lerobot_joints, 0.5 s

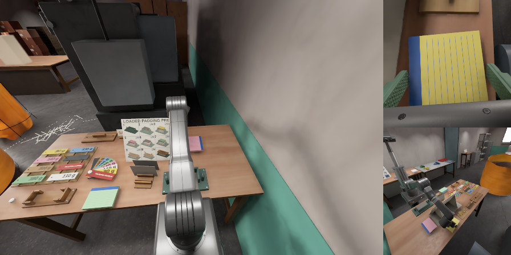R joints -2 77 34 34 75 75, 763 86 42, -6 54 -84, 100 10 0, 110. Torso joints 531. Base. Camera -82 -8 763, 76 -7 -64, -10 -100 0
{"j1.pos": -1.5, "j2.pos": 76.5, "j3.pos": 34.3, "j4.pos": 34.2, "j5.pos": 74.9, "j6.pos": 75.1, "grip.pos": 100, "t1.pos": 531.4, "forward.pos": 0.0, "left.pos": 0.0, "turn_left.pos": 0.0}

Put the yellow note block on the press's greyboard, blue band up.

{"j1.pos": -1.2, "j2.pos": 74.7, "j3.pos": 34.9, "j4.pos": 34.5, "j5.pos": 76.2, "j6.pos": 75.4, "grip.pos": 88, "t1.pos": 531.5, "forward.pos": 0.0, "left.pos": 0.0, "turn_left.pos": 0.0}
